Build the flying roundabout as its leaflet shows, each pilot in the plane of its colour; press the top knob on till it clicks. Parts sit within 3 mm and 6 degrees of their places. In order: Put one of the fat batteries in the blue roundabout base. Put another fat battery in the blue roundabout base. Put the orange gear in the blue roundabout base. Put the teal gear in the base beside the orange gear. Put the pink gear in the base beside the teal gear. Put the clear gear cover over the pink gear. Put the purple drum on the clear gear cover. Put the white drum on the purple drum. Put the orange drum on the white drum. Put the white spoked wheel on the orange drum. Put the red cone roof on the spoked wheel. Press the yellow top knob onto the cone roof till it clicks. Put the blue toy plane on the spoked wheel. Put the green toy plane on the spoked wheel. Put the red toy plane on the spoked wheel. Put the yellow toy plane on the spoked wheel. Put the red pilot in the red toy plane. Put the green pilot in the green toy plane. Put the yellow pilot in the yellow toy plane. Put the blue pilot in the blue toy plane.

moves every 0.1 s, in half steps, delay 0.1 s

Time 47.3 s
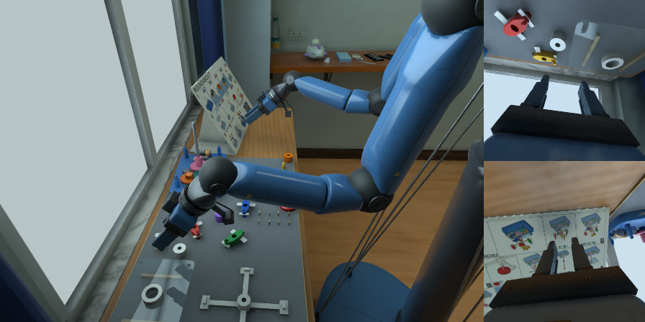C534 R499638528425566502498500400030e612605485 L448635367437577509486501401058e562606374

L479518404498492502500
L483518416500494502500
L490518442
L494516470500498500500
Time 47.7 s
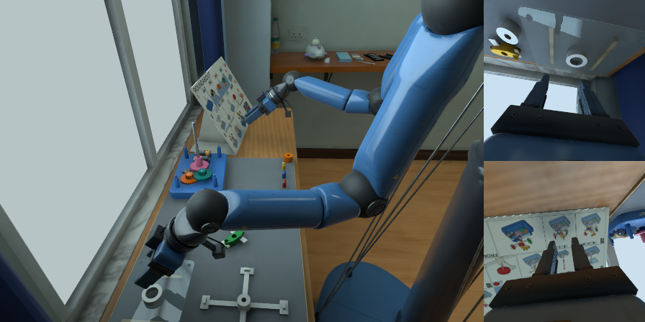C534 R499638527425566502498500400030e612605485 L444639350436577507490500401058e558605370

L500512488
hold
hold
hold
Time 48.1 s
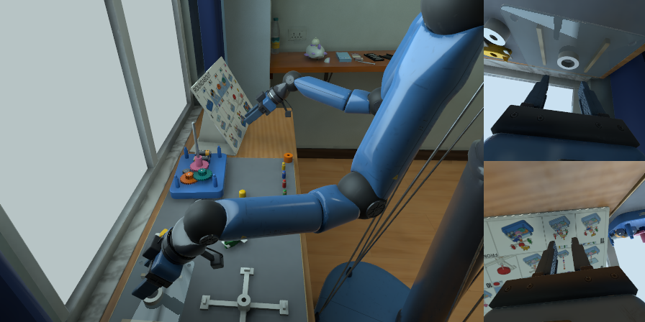C534 R499638528425566502498500400030e612605485 L444641348436577507490500400058e557605368

hold
L500510500500504500500
L500524498500508500500
L502534498500508500500
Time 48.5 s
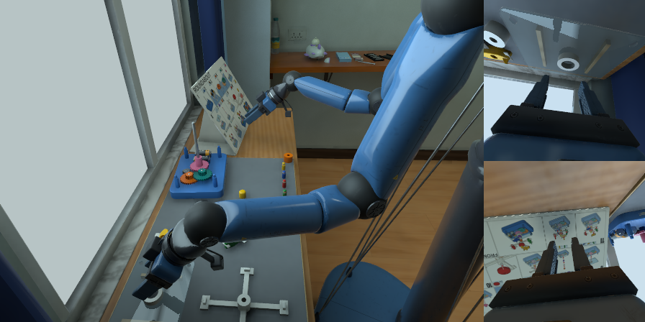C534 R499638528425566502498500400030e612605485 L444643348436577508488500401058e557605368

L502538498500506500500
L502536500500504500500
L500526500500502502460
L500514500498500500460
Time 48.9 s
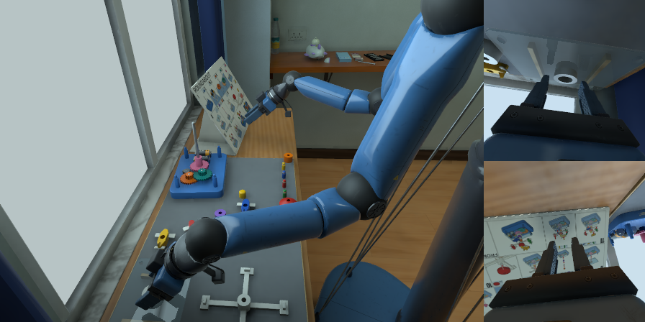C534 R499638527425566502498500400030e612605485 L444651348437577511484500401058e556605368

L502506500498500500460
L500502500500500500500
L500500500
L500498500500500500460
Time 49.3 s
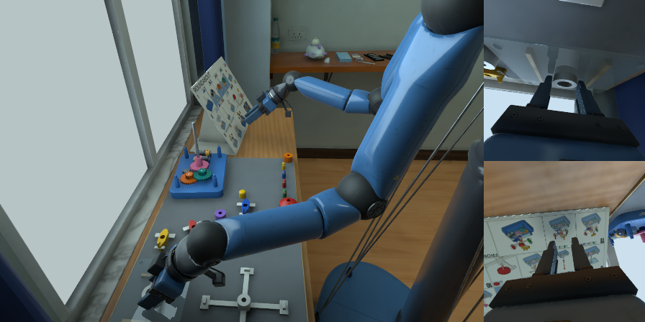C534 R499638528425566502498500400030e612605485 L444652348437577510484500401043e557605368

L500498500500500500490
L500498500500500500490
L500498500500500500490
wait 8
L502496500
hold
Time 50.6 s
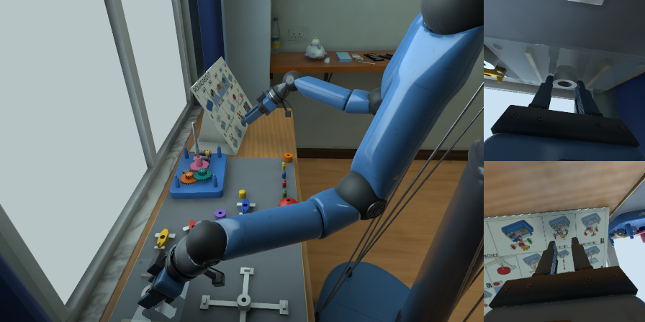C534 R499638528425566502498500400030e612605485 L444652348437577510484500401043e557605368

hold
hold
R510500518 L500480502
R520500538 L500460506
R528498556 L504444530
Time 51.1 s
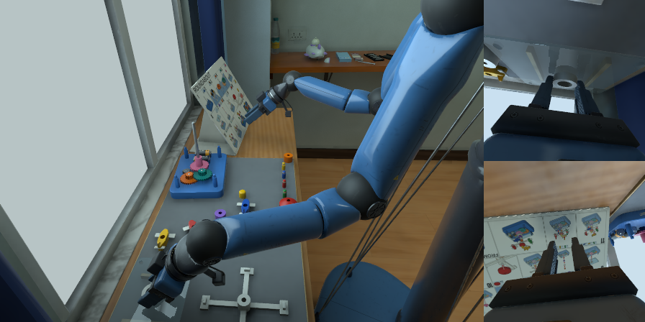C534 R500638529425566502498500400030e612605485 L444650348437577510484500401043e557605368

R534498564 L506434554500498500500
R528500554 L508430572
R518500534 L509432584500498500500
R508500516 L509436588
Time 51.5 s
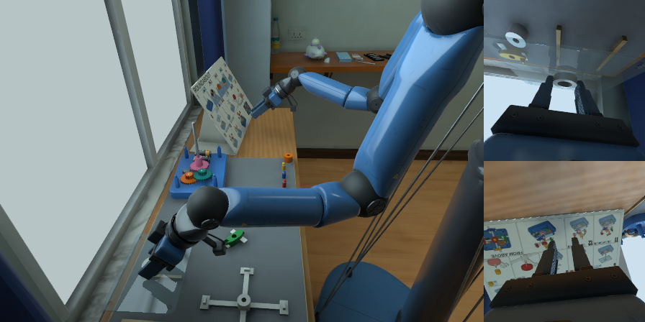C534 R507638542424566502498500400030e612605490 L445635360437577509485500401043e559606372

L509440588
L509442588502498500500
L509440588
L511440590500498500500
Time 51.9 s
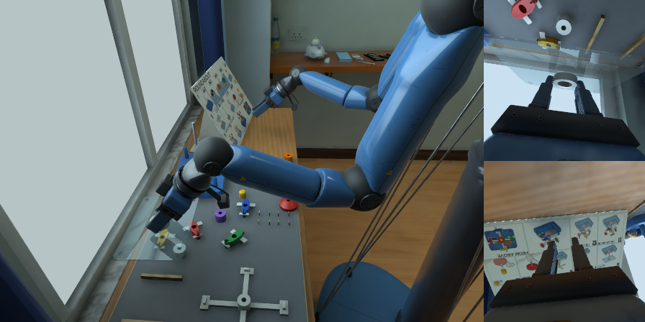C534 R507638543425566502498500400030e612605490 L447623377437577508487500401043e559606376

L513444592
L513444594
L511446594
L513450594500500502500
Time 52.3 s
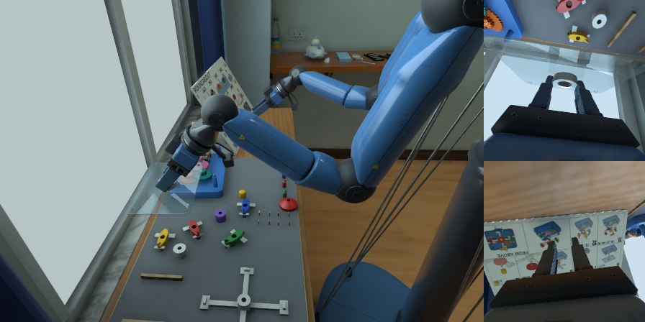C534 R507638543425566502498500400030e612605490 L450611398437577507488500401043e556605381

L513454596
L513460598502500500500
L513466602
L513472604500498500500
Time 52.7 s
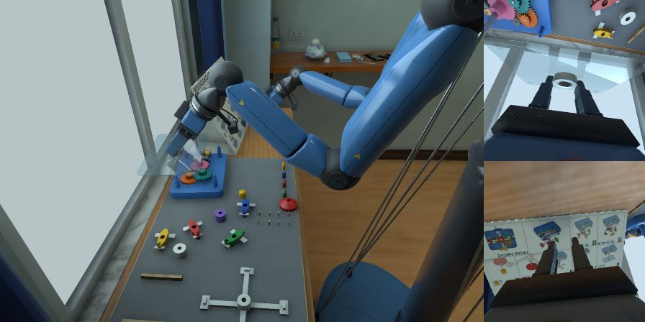C534 R507638543425566502498500400030e612605490 L452601419436577507489500401043e550602390

L511476604
L511480606
L513486604
L513496596502500500500
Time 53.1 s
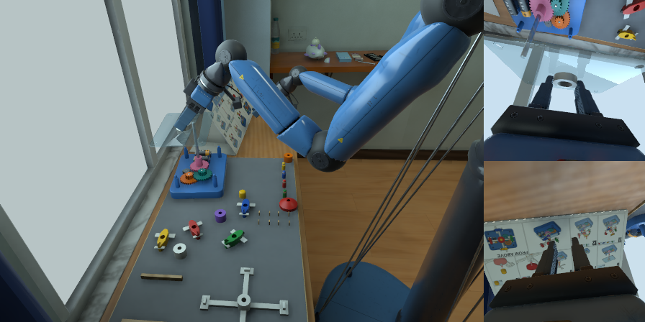C534 R507638543425566502498500400030e612605490 L455596442436577506490499401043e546597402

L511508582
L506528552
L504546522500500500500
L502562504
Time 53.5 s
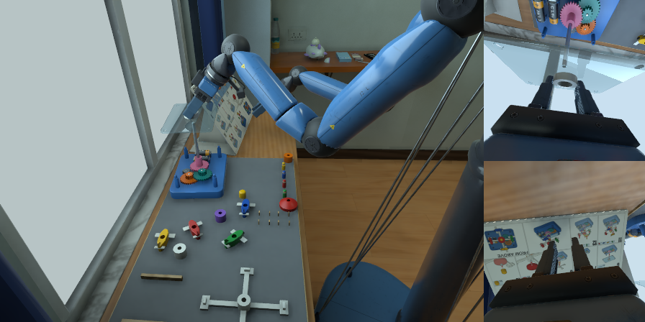C534 R507638543425566502498500400030e612605490 L457598460436577506490500400043e545594410

R502498498 L500570498
L500574498
L502574500
L502574500
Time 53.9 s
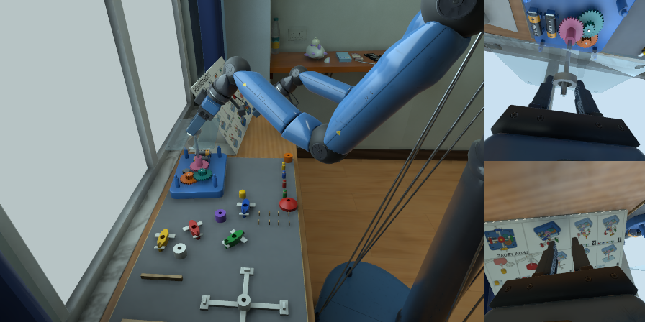C534 R507638543425566502498500400030e612605490 L457613460436577506490500400043e550597407

L502568500
L502554498
L502534498
L500516500
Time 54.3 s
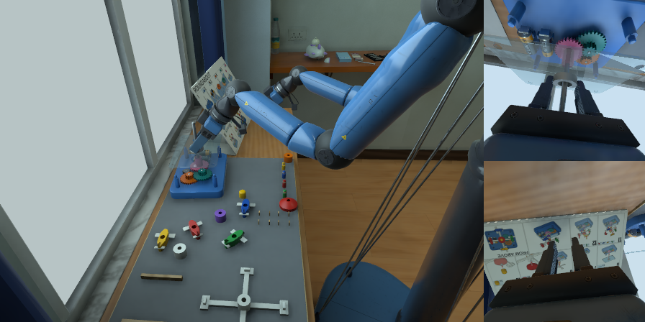C534 R507638543425566502498500400030e612605490 L457628460436577506490500400043e553599404

hold
L502498500
hold
hold
hold
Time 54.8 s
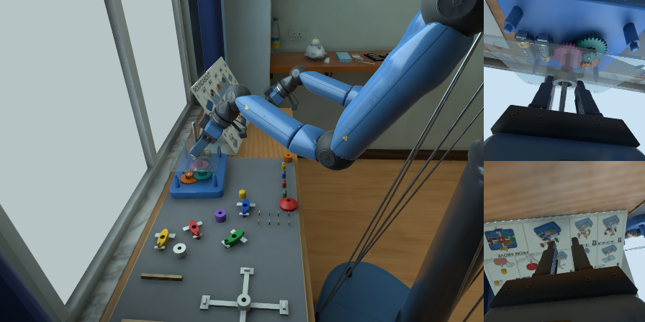C534 R507638543425566502498500400030e612605490 L457631460436577506490500400043e553600404

L500508500500498502500
L502518500
L502520498
L502514498
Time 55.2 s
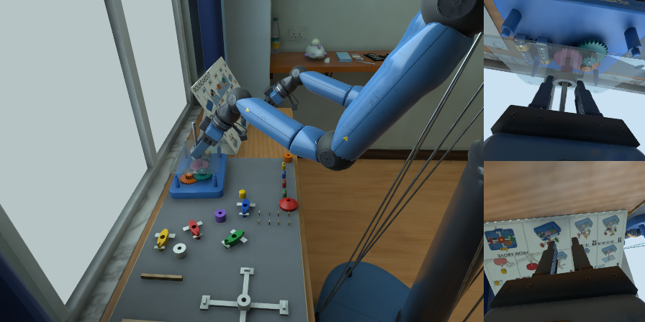C534 R507638543425566502498500400030e612605490 L457633460436576506491500400043e553600404

L500506500
L500502500
hold
hold
L502506500
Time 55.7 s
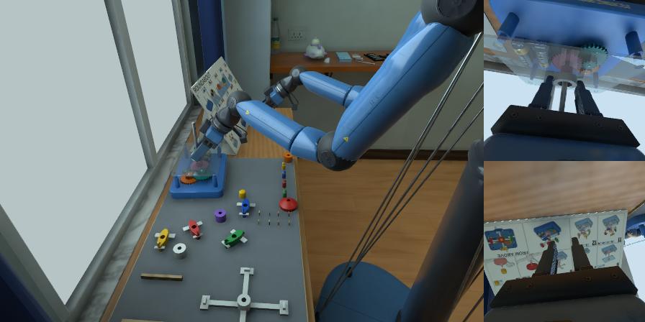C534 R507638543425566502498500400030e612605490 L457635460436576506491500400043e553600403

L502512500
L502514498
L500512500
L500508500
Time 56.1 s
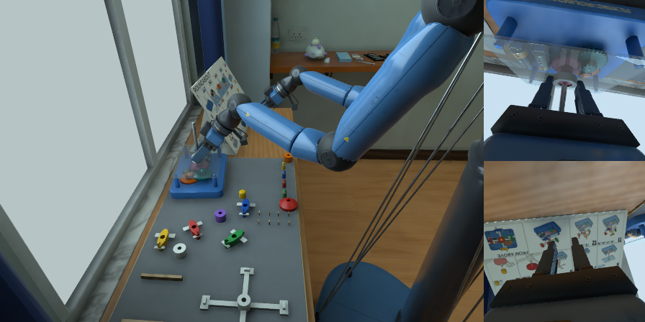C534 R507638543425566502498500400030e612605490 L457637460436576506491500400043e554600403

hold
hold
L500498500500500500510
L500498500500500500509
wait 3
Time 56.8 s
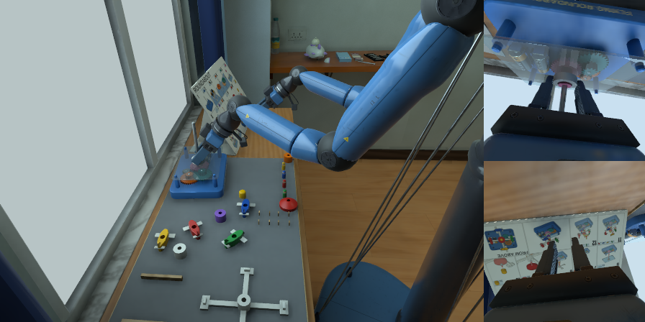C534 R507638543425566502498500400030e612605490 L457639460436576505491500400043e554600403

hold
hold
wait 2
L502482498
L504462498
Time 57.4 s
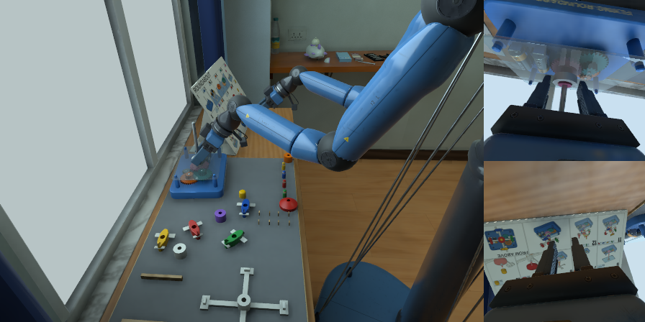C534 R507638543425566502498500400030e612605490 L457638460436576505491500400052e554600403

L516456490
L532462478
L550478458
L560494438500500500494
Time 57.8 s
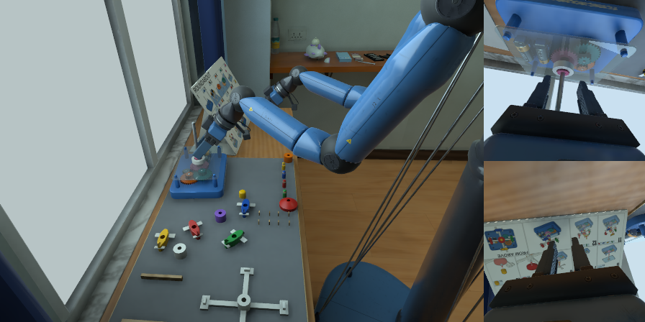C534 R507638543425566502498500400030e612605490 L461630458436576506491500400052e556601401

L551506420
L535514408
L525522404500500498500
L519526402498498496500
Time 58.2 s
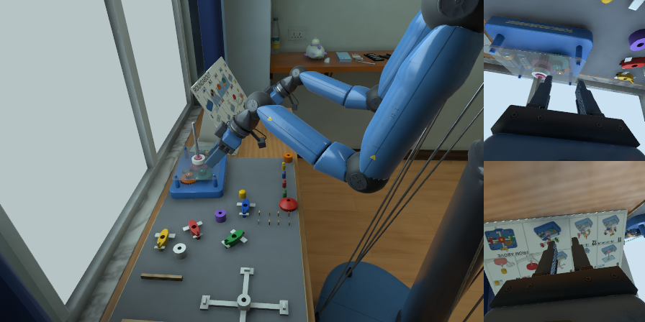C534 R508638543425566502498500400030e612605490 L471631441436576506491500400046e568607388

L517530404
L517532408500500498500
L517536418500500498500
L514536432500500498500
